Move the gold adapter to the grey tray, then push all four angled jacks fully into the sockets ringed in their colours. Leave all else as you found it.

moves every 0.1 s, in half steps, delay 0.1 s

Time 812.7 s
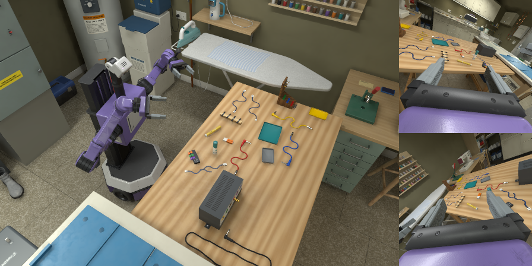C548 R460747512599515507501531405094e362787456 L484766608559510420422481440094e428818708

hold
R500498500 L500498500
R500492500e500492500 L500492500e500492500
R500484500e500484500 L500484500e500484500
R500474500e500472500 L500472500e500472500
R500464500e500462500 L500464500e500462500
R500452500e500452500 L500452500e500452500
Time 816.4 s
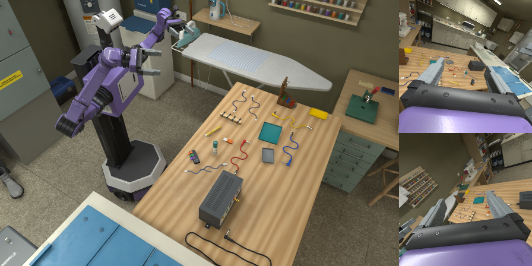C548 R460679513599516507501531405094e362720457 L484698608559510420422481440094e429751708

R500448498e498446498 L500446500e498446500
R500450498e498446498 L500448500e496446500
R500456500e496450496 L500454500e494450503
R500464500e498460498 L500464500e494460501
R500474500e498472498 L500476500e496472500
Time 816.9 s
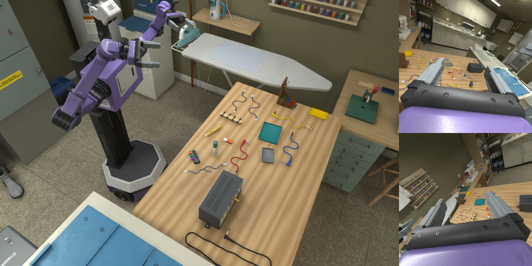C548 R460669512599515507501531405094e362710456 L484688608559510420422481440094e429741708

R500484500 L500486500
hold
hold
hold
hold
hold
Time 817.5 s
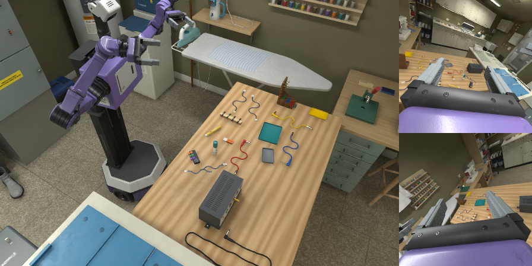C548 R461667512599516507501531405094e362706456 L485685608559510420422481440094e428738708

B504500498
B511500494
B521500488
B530500483
B538499479
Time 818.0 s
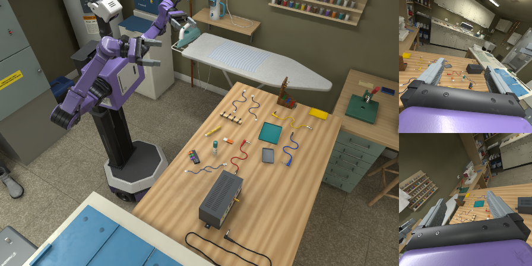C548 R465666507599515504499531405094e366706454 L492685602557510418420481442094e439738704

B545499474
L502500496 B552499471
B558498469
B562498465
R504502496 B566498464
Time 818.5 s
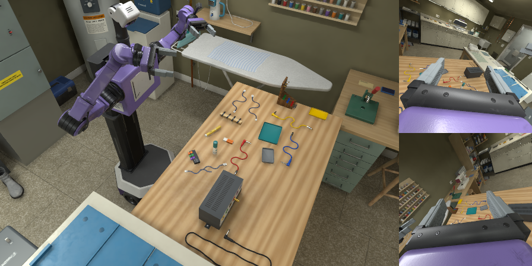C548 R480666488599515494489531405094e374706446 L516685580548510413415481451094e469737689

B569498463
B571497461
B571497460
B570497462
B568498465
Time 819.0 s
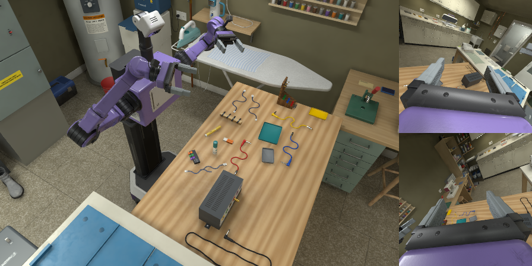C548 R499667458597516480476531408094e387706432 L548685543535510407409481463094e517737658

B564498466
B560498467
B554498469
B548498474
B541499479
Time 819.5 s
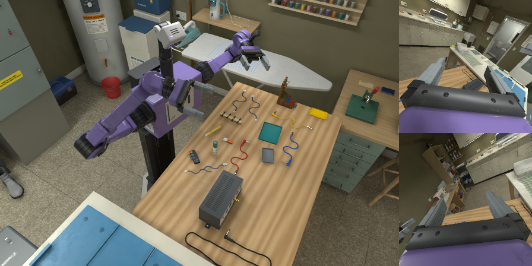C548 R512667429593516468464531412094e398706417 L571686508523510403405481475094e555737625

B533499484
L497498506 B525499487
B516499491
B507500497
hold
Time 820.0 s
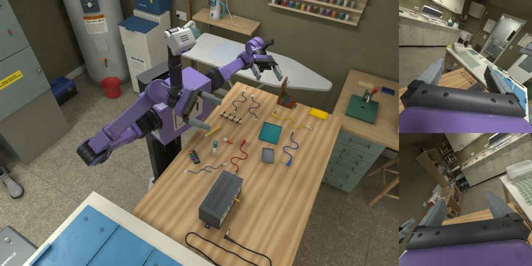C548 R517667416592516463460531414094e403706409 L580686492519510402404481480094e572737608

hold
hold
hold
hold
hold
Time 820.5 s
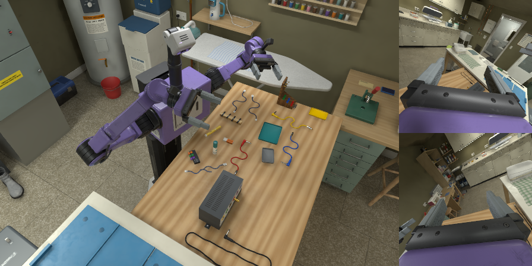C548 R516667417592516463460531414094e403706409 L579685493519510402404481480094e572738608

hold
hold
hold
hold
hold
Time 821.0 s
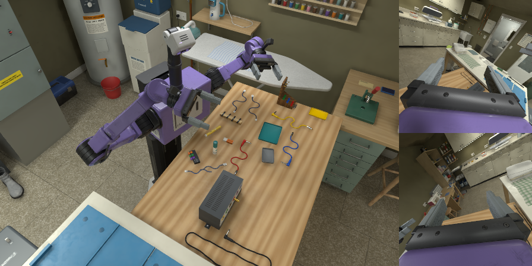C548 R516666417592516463460531414094e403706409 L579685493518510402404481480094e572738608

B500500505
B500500515
B500500528
R502500502 B500500539
L502500504 B500500549
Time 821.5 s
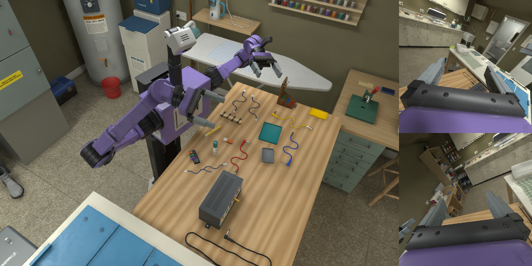C548 R522667420594515468465531412094e408706407 L581685499524510403405481475094e569737612

R502500502 B500500558
R502500502 B500500565
B500500571
L500500502 B500500576
B500500579
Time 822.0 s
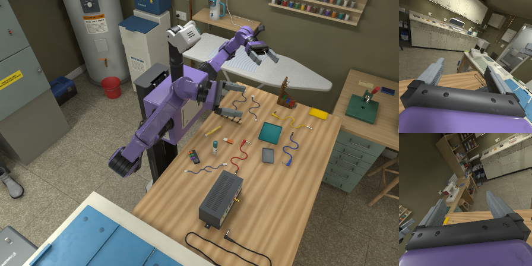C548 R545667436598516491486531406094e435706397 L583685527546510412414481453094e547738632

B500500579
B500500578
L498500500 B500500575
B500500571
B501500565
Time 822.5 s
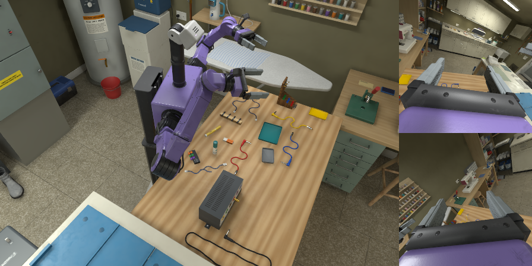C548 R567667462597516519514531406094e473706393 L578685560569510428431481431094e512738651

B501500557
B500500547
B500500537
L500498496 B500500526
B500500515
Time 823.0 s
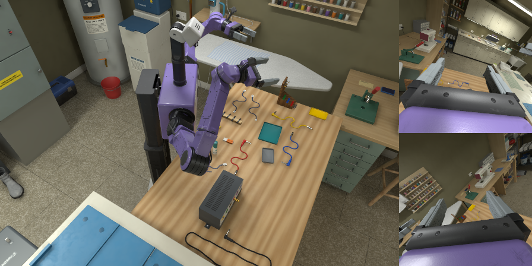C548 R576667481592516536531531410094e499706397 L569685580581510442444481419094e486738657

R500500496
hold
hold
hold
L500500500
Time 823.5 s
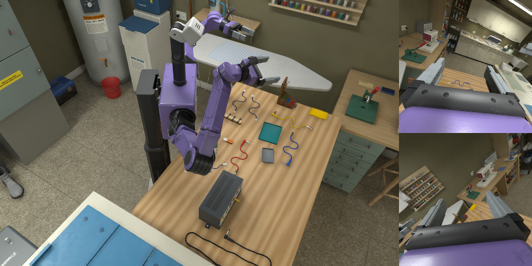C548 R577667483591516538532531410094e502706398 L569685581582510444446481418094e483738658

hold
hold
R499530474500504504500
R497560448499508508500
R494594420499514514500
R492614406498518520460
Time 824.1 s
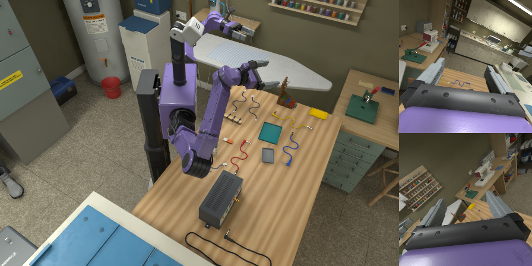C548 R577672479592518536529531410094e500709396 L569685581582510443446481418094e483737658

R495628394499524528460
R499636390498528534460
R500638383496532541476
R499640379495534547500
R493640376493534553500
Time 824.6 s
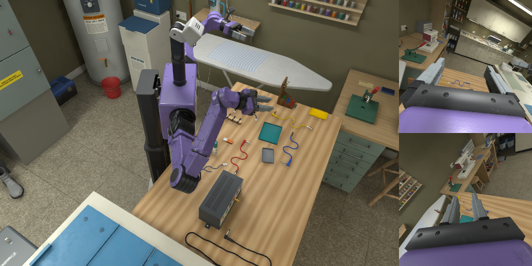C548 R576697457591536520507534406030e489724390 L569685581582510443446481418094e483737658

R481640375494534557500
R467642379492534559500
R458644384492534561500
R452646390493530563500
R451648397495528565500
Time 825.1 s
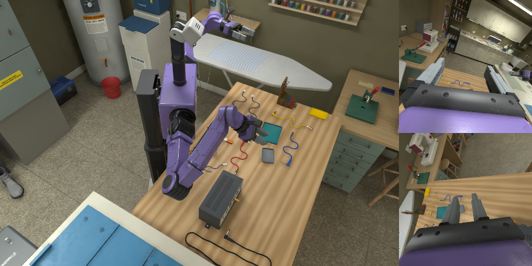C548 R571724434574568499474527407030e480735389 L569685581582510443446481418094e483737658

R454650402495524563500
R456654406496522561500e464518506
R463654411498518557500
R467656415497516553500
R472654421499512544500
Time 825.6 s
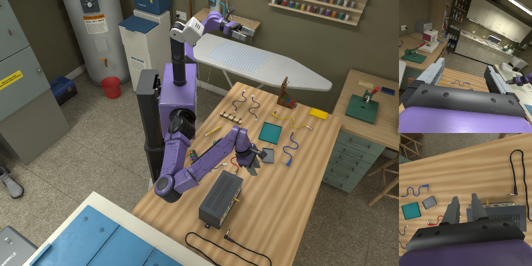C548 R563754416541591489453511412030e473741390 L569685581582510443446481418094e483738658

R476650426500510534500
R479634436499506524500
R484614447499504514500
R490576465
hold
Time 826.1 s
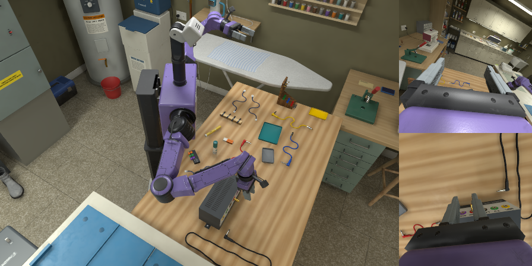C548 R559781403521597488448500415030e468744392 L569685581582510443446481418094e483738658

hold
hold
hold
R500500500
R498502500
R485514508
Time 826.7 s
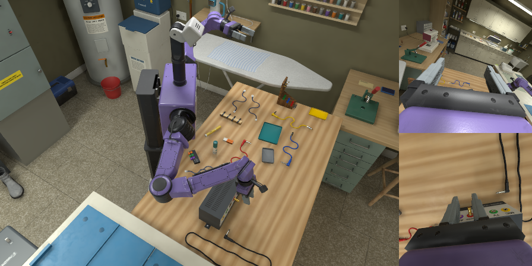C548 R558784401521597487447500415030e466745392 L569685581582510443446481418094e483737658

R471528515
R460538520500498500500
R458542522
R464544520
R471544515500498500500
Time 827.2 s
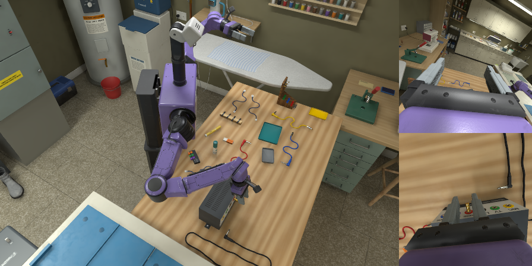C548 R552791404521597487448500415030e459749395 L569685581582510443446481418094e483737658

R481542510
R489540507
R494528505
hold
R498506500
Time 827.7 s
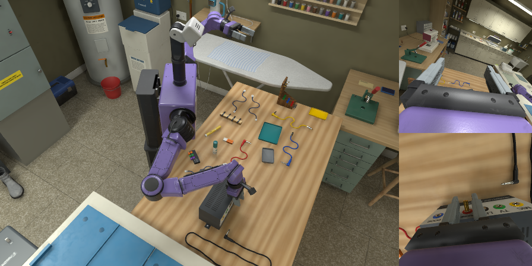C548 R550797406521597488449500414030e456750396 L569685581582510443446481418094e483737658

R498502500500500500470
hold
R500500500
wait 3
R511500493
R523500486
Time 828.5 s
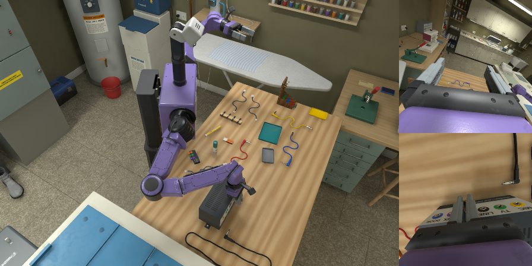C548 R549798406521597488449500414009e456750396 L569685581582510443446481418094e483738658

R540500476
R557498468
R585492467
R609482481498504498500
R619468520492514503500
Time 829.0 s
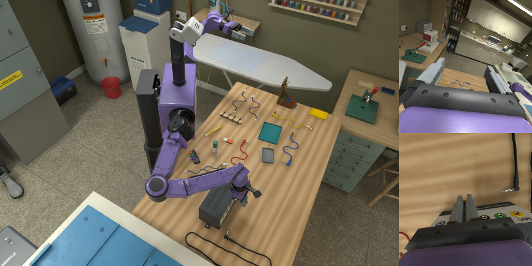C548 R556798402520597488449500414009e463748393 L568685581582510443446481418094e483738658

R621456558483530506500
R612458595474546505500 L498500504
R603468618468560501500
R592478633469568495500
R585486642474572487500
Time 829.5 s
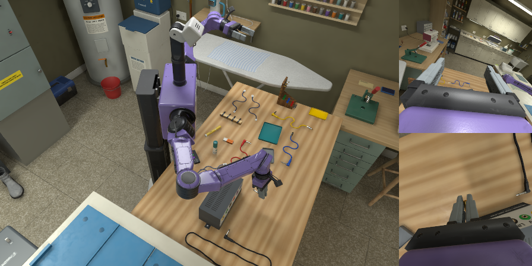C548 R579791412513596474432489427009e496731391 L569685581582510444446481418094e483738658

R574492651484574478500
R567498660493574473500
R554504667505574473500e623454618
R542512673518572476500e602472614
R529518678526570483500e586488608
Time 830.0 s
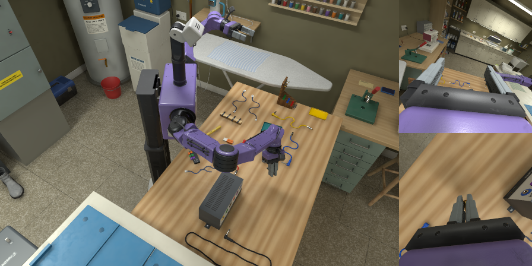C548 R594790441506591458405493470009e530715410 L569685581582510444446481418094e483737658

R520526677529564491500e573498605
R513538664528552497500e565512598
R509552642522540502500e553524587
R504558600516526502500e539532562
R502556560e524530538
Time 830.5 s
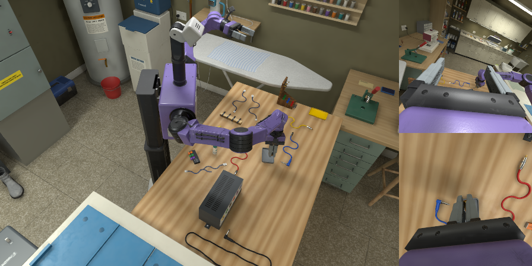C548 R599797476497596472401500512009e547716434 L569685581582510444446481418094e483737658

R503540526e514524519
Re504514504
R500508502
hold
hold
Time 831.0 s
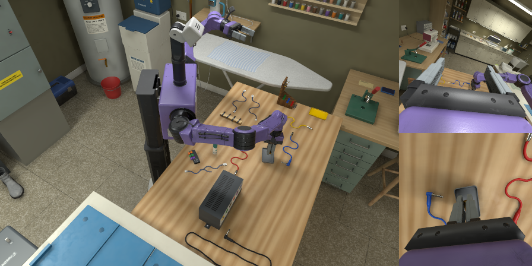C548 R599803481496597476401500516009e549719436 L569685581582510443446481418094e483738658

hold
R498520498
R498540498
R498552498500498498500
R498552498
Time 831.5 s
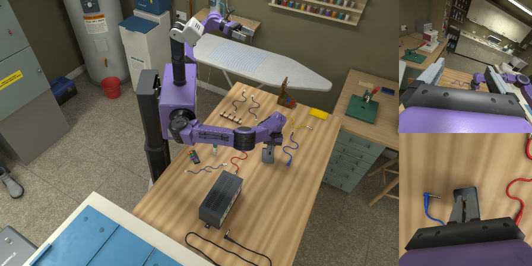C548 R599806481496597476401499516009e549720436 L569685581582510443446481418094e483738658

R498546500
R498536500502500500510
R500522500
R500512500
hold
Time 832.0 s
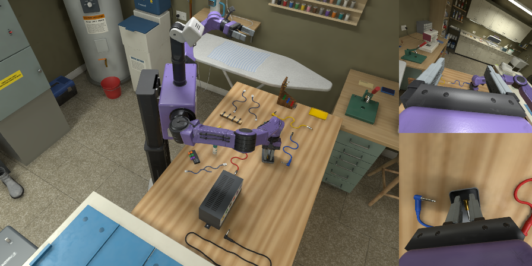C548 R598814481496597476401500515019e550724437 L569685581582510443446481418094e483738658

hold
hold
R502474500502508498500e495494488
R504452498506518499514
R506442497514538499500
R508450497522556500539
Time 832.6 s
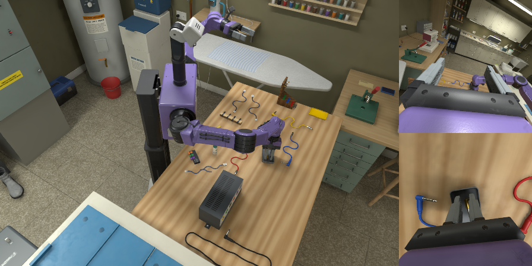C548 R599812481496597478402500518021e550723436 L569685581582510443446481418094e483738658

R512462499528568499500
R516470496528574501500e482496464
R518476496528578503500
R518480496529578505500
R517484494527580507500
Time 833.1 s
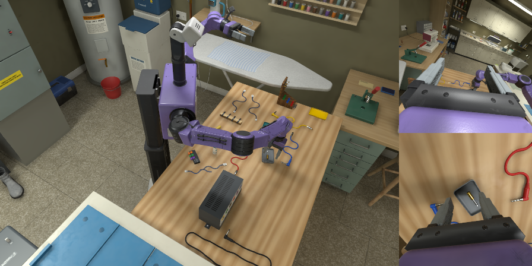C548 R601804480491600497418494557060e547720430 L569685581582510443446481418094e483738658

R519488494527580509500
R519490494525580511500e485508471
R522492496526578513500e487510475
R521492494526578515500e485510473
R521492494526578517500e485512473
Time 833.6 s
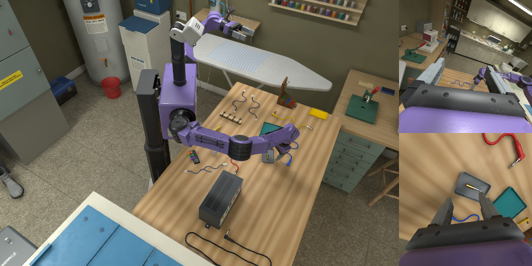C548 R605801479489597520460477589060e544721424 L569685581582510443446481418094e483738658

R521492494524578518500e485512473
R519492494524578520500
R521492494524576522500
R521492494527576523500
R521490494527576525500
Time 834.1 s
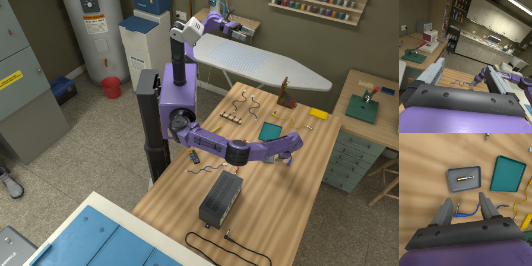C548 R609800478494591541513460591060e541723420 L569685581582510443446481418094e483737658

R521490494527576527500
R523490492527574527500
R523490492527572529500e484508480
R523490490527572529500e481512476
R525490489527572531500
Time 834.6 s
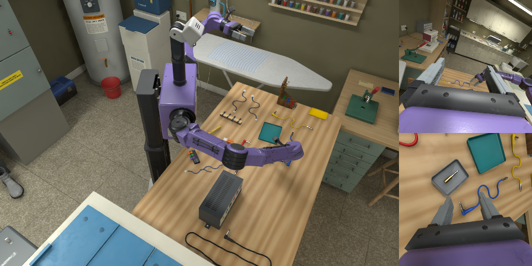C548 R613798477504582557562453563060e538724416 L569685581582510443446481418094e483737658

R525490489529572531500
R527490489530572533500
R527492489532570533500
R529494489532570533500
R529498489534568533500
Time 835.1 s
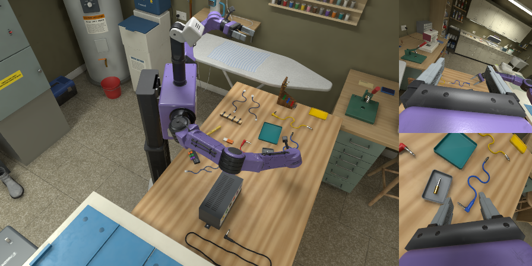C548 R618796475518572567591462516060e535725412 L569685581582510443446481418094e483738658

R531502489536568534500
R531510493536568534500
R532520497536566534500
R526530503531554529500
R523540508524542522500
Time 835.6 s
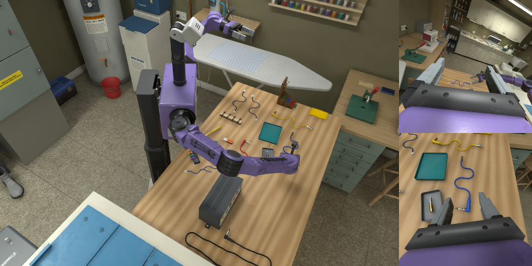C548 R624797473534562571593487466060e533727410 L569685581582510443446481418094e483738658

R515532508
R509520505507514505500
R502508502e500512498
hold
hold
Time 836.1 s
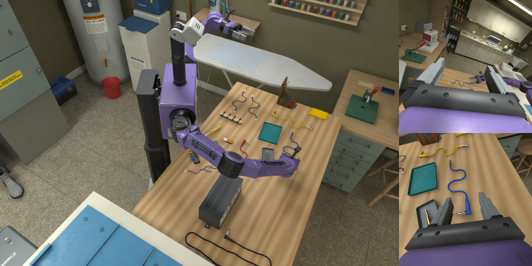C548 R627802474542558570586500449060e534731411 L569685581582510443446481418094e483738658

hold
hold
R507516511500498500476
R512534521502498500468
R515548525
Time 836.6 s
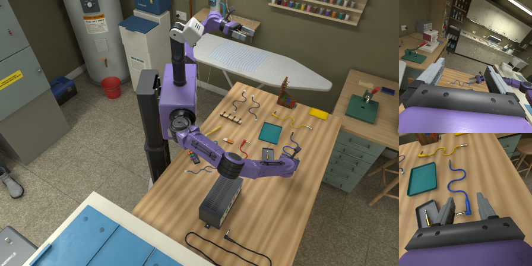C548 R628804475542557570586500449028e535733412 L568685581582510443446481418094e483738658

R512552519500498500500
R509546513
R503538506
R500524502
R500512500
